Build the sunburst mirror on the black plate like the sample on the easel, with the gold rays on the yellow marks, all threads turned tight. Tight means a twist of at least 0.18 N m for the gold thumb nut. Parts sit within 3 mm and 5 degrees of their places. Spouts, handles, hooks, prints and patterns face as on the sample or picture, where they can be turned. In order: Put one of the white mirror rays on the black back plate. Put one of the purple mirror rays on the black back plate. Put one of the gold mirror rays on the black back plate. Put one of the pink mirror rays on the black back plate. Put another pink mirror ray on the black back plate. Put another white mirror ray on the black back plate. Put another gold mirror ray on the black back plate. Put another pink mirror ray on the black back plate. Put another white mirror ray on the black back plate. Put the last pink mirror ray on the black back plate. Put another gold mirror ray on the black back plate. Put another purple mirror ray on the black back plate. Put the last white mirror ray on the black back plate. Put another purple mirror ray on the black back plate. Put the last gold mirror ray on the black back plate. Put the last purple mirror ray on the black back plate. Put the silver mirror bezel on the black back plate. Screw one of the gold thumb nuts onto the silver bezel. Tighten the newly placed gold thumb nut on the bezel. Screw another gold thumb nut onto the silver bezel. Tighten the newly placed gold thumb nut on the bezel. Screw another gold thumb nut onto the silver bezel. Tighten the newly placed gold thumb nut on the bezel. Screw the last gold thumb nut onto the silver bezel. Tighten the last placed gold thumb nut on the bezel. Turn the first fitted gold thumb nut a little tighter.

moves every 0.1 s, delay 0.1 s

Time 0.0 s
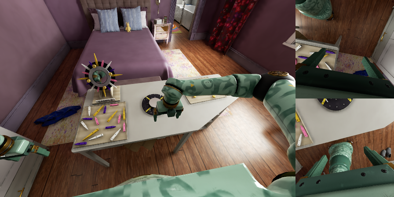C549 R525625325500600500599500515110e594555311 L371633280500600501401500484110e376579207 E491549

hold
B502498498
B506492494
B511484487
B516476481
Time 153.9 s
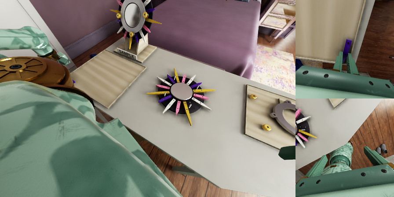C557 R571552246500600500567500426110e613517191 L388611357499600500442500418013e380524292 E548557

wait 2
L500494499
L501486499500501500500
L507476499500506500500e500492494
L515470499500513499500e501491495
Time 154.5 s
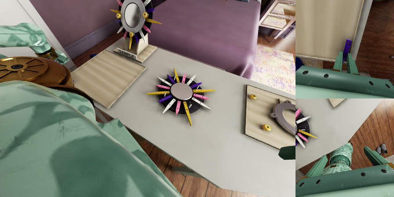C557 R571552246500600500567500426110e613517191 L389605357499600500439500420013e380521291 E548557

L530474498499522499500e501493498
L545483497499531500500e501498504
L556492496500535500500e502502511
L562498495499536499500e504504519
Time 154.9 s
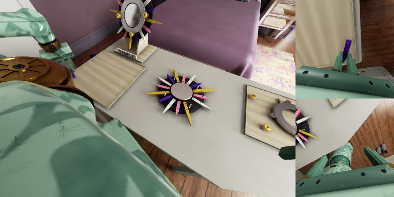C557 R571552246500600500567500426110e613517191 L407597355499600500412500453013e381520292 E548557

L564500493499536499500e506506525
L565501491500536500500e508509530
L565500490500535499500e511510534
L564500489499535499500e515511539
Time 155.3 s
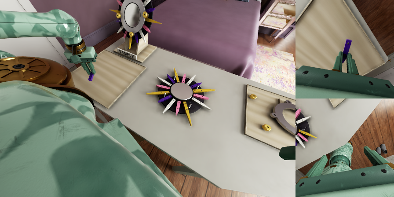C557 R571552246500600500567500426110e613517191 L435597352499600500400499505013e384523305 E548557

L563501487499536499500e520514543
L563500486500536499500e525516545
L562500485500536499500e532518547
L562501484499536500500
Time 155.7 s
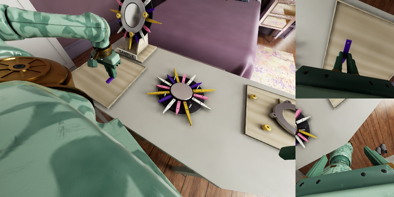C557 R571552246500600500567500426110e613517191 L463597346500600500418500557013e395529325 E548557

L562500482499535500500
L562500481500535499500
L561499480500536499500
L560499478500536499500
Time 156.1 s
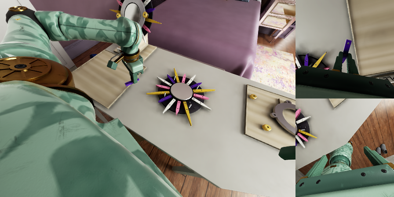C557 R571552246500600500567500426110e613517191 L490597338499600500460500592013e418540344 E548557

L561500476499535499500e567517525
L560500475499535499500
L559499474500536499500
L559500473500536499500
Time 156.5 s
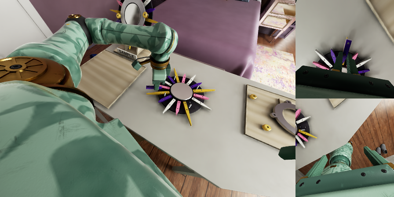C557 R571552246500600500567500426110e613517191 L516597328499600500513500599013e449547352 E548557

L559501472500535499500
L558501471500535499500
L555502471500536499500
L550504472499535499500
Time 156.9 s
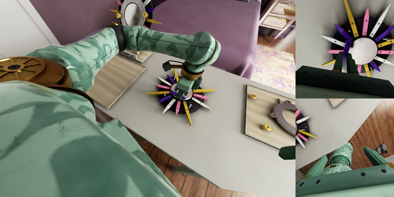C557 R571552246500600500567500426110e613517191 L542598315499600500563500578013e478552348 E548557

L539507477499532499500e540518480
L527508484500528499500e527518482
L515506491500518499500
L506503496500507499500
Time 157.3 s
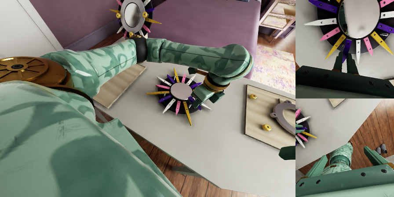C557 R571552246500600500567500426110e613517191 L555601308499600500589501546013e492558341 E548557

L502501499500502499500
hold
L499500500
hold
hold
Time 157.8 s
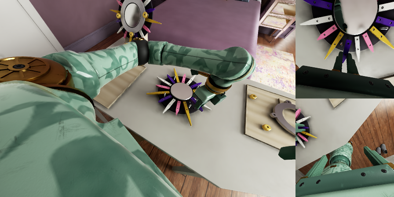C557 R571552246500600500567500426110e613517191 L555601308500600500590500545013e492558341 E548557

hold
L499503502
L499507503500499500500
L499510503
L499510502
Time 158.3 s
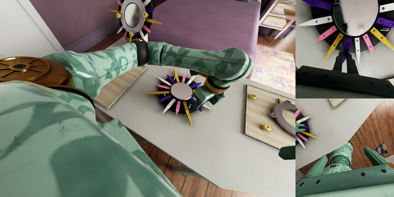C557 R571552246500600500567500426110e613517191 L555603309500600500589500545013e491560340 E548557

L499510501
L499510500
L500508499
L500507500
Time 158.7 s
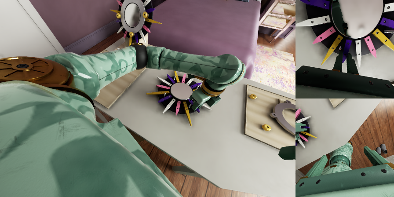C557 R571552246500600500567500426110e613517191 L555608309500600500589500545013e490563340 E548557

L499505500
L499503500
hold
hold
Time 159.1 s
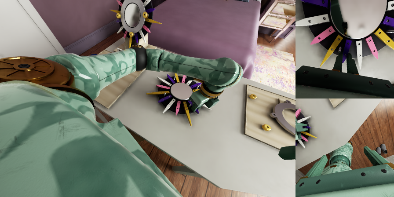C557 R571552246500600500567500426110e613517191 L555609309501600500589500545013e490564339 E548557

hold
L499502500500500501511
hold
hold
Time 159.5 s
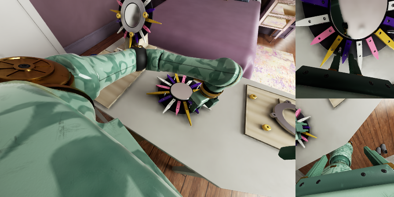C557 R571552246500600500567500426110e613517190 L555610309500600500589501545024e490564339 E548557

hold
L500495499
L500489500
L499479501
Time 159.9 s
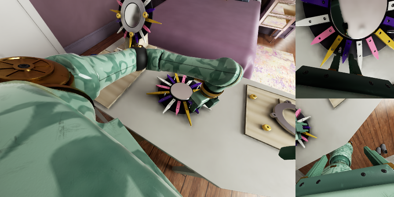C557 R571552246500600500567500426110e613517190 L555608309500600500589500545024e490563340 E548557

L496467501
L490458503e497471512
L481454508e488468515
L472455512
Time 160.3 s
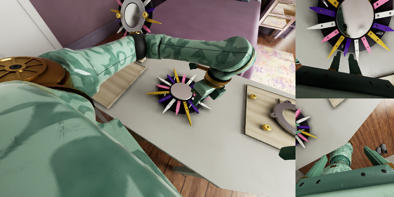C557 R571552246500600500567500426110e613517191 L550591311500600500589500545024e488551345 E548557

L464457515
L459466517
L458478518
L457489518
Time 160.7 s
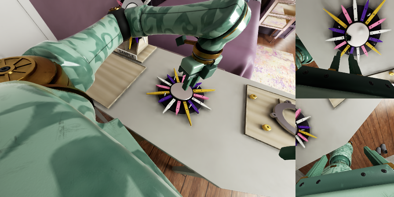C557 R571552246500600500567500426110e613517190 L534577318500600500589500545024e472539352 E548557

L457496517e454500507
L457498517
L457500518
L461500516
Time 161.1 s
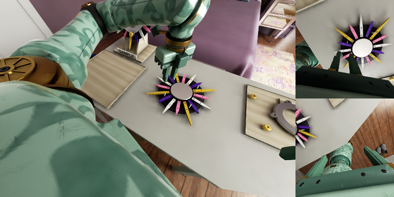C557 R571552246500600500567500426110e613517190 L515575325500600500589500545024e451538353 E548557

L466500514
L474500511
L483500507
L491499503
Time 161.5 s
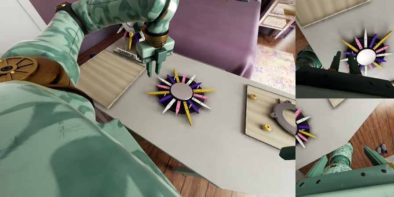C557 R571552246500600500567500426110e613517190 L504576330500600499589500545024e437538351 E548557

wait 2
L500500500
hold
B500500503
B500498513
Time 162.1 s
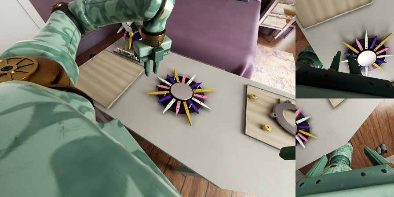C557 R571552246500600500567500426110e613517191 L503575330499600500589501545024e436538351 E548557

B500496527
B500494541
B500492552
B499491561
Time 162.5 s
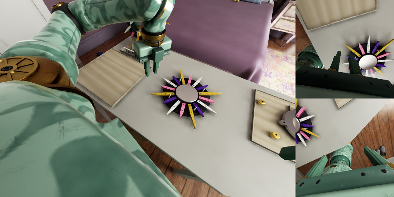C557 R571552246500600500567500426110e614517193 L503576330499600500589501545024e434538350 E548557

B499490568
B500489572
B500489573
B500490571
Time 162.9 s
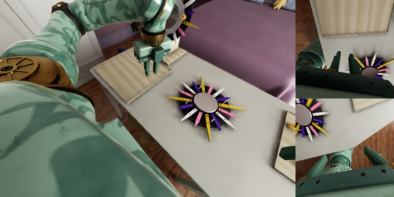C557 R571552246500600500567500426110e614517194 L503575330499600500589501545024e433538349 E548557

B500490566
B500491558
B500493547
B500495535
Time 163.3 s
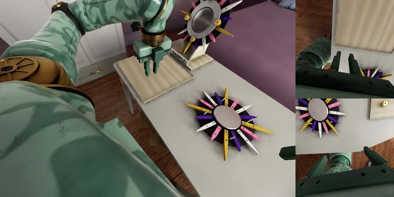C557 R571552246500600500567500426110e614517192 L503575330499600500589501545024e435538350 E548557

B500497522
hold
hold
B500500500
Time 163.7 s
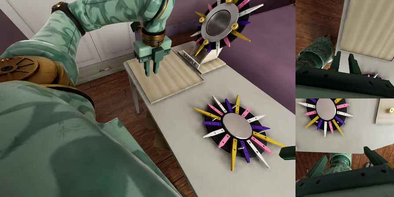C557 R571552246500600500567500426110e613517190 L503576330499600500589501545024e437538351 E548557

E493499
E473496
E445492
E413489
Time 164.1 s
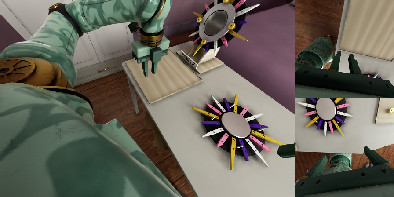C556 R570552250500600500571500430110e616517197 L498576330499600500586501551024e430538347 E544557

E384485
E362482
E348480
E343480
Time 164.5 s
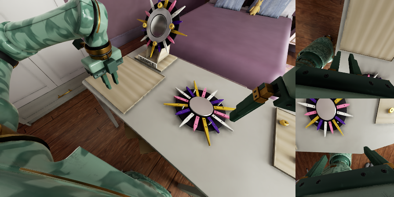C553 R553553280500600500596500473110e619518256 L451577316500600499551501586024e384539298 E516553

E347480
E359482
E381485
E409488
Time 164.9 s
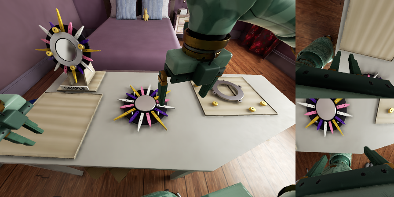C548 R514555302500600500593500537110e580519323 L411578268500600499488501599024e369541212 E478548

E443493
hold
hold
hold
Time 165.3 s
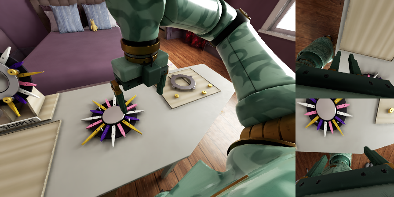C546 R496555302500600500580500559110e555520340 L405579244500600499463501593024e378541179 E463546

hold
hold
hold
R504500504500507500460
R509500510500516500460
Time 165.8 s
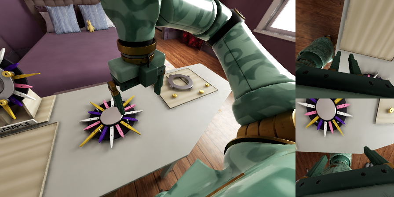C546 R496555303500600500582500557092e555520340 L405579243500600499463501593024e378541178 E463546

R516499519500528500460
R522499527500538500473
R528499534501542500500
R532500539501543500500
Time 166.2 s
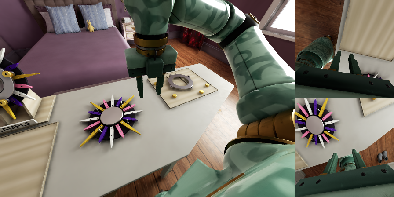C546 R505555315500600500600500508043e569523339 L405579243500600499463501593024e378541178 E463546

R534500541500543500500
R534500541500543499500
R533501541501543499500
R533504541501543499500
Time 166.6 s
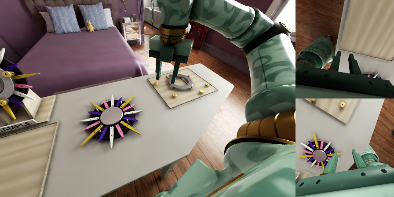C546 R519556333500600499584500445043e587527333 L405579243500600499463501593024e378541178 E463546

R534511541501543499500
R534519542501543499500
R533526542501543500500
R533530541501543500500
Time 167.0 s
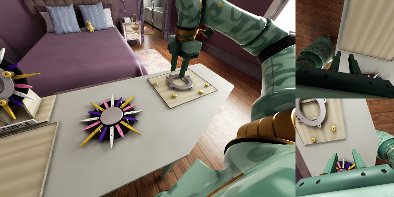C546 R534564351500600499533499405043e598532327 L405579243500600499463501593024e378541178 E463546

R533532541501543499500
R533533542501543499500
R533533542501543499500
R533533542501543500500
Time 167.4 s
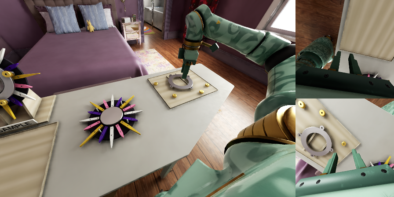C546 R548578369500600498468498405043e602537324 L405579243500600499463501593024e378541178 E463546

R533533542501543500500
R533533542501543500500
R532534542501543499500
R531533540501543499500
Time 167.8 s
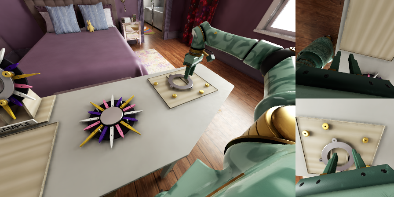C546 R563593387499600498416498445043e599540326 L405579243500600499463501593024e378541178 E463546

R528530536502542500500
R523525530502540500500
R515518521501531499500
R508511512501521499500
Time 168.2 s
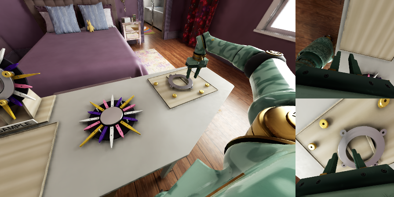C546 R573604400499600498400499500043e592544331 L405579243500600499463501593024e378541178 E463546

R503505506501510500500
R501501502501503500500
hold
hold
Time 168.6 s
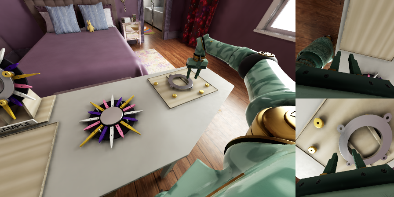C546 R574605402499600499400499509043e590545332 L405579243500600499463501593024e378541178 E463546

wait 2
R500502498
R500506497
R501509497500501500500
R501511497
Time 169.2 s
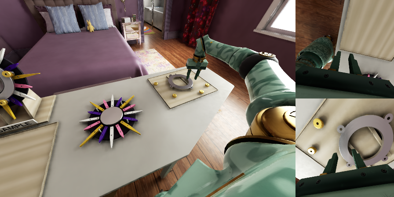C546 R574607401499600500400499509043e591546331 L405579243500600499463501593024e378541178 E463546

R500511497500501500500
R500509498
R501506499
R500503500
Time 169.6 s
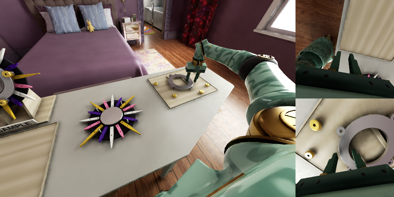C546 R574611400499600499401499511043e591547331 L405579243500600499463501593024e378541178 E463546

R500501500
hold
R500500499500500500460
R500500499500500500460
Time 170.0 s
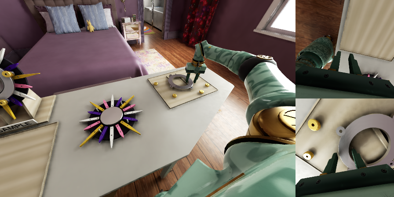C546 R574612400499600500401499511040e591547331 L405579243500600499463501593024e378541178 E463546

R500500500500500501474
hold
hold
hold
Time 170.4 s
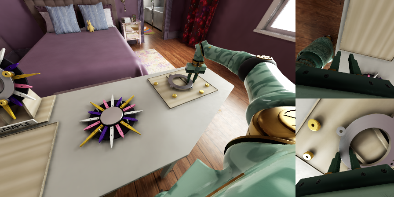C546 R574612400499600499401499510026e591547331 L405579243500600499463501593024e378541178 E463546

R500493500
R500486500
R499474499
R496464496
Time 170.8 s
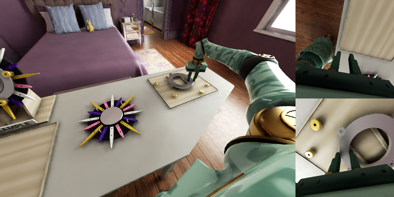C546 R574607400499600499401499510026e592545330 L405579243500600499463501593024e378541178 E463546

R487467491500498500500
R476477485500495500500
R464487477500494501500
R454494470500493502500
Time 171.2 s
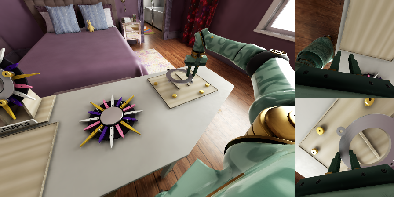C546 R564597394500600500400500505026e595542329 L405579243500600499463501593024e378541178 E463546

R449498467500493501500
R447499466499493501500e496498503
R446499465499493502500
R446498465500493502500
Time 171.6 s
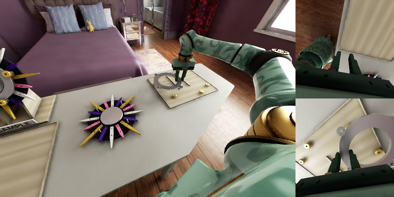C546 R542596379500600500400500494026e594542329 L405578243500600499463501593024e378541178 E463546

R446498465500493501500
R446498466499493501500
R446499466499493501500
R446499466499493501500
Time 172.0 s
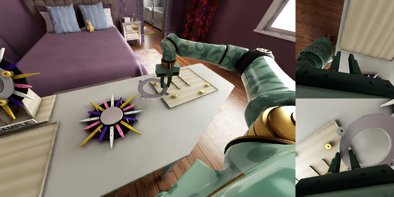C546 R518596365501600500401501484026e584544335 L405578243500600499463501593024e378541178 E463546

R446498465499493501500
R447498466500493502500
R447499466500493501500
R447500466500493501500
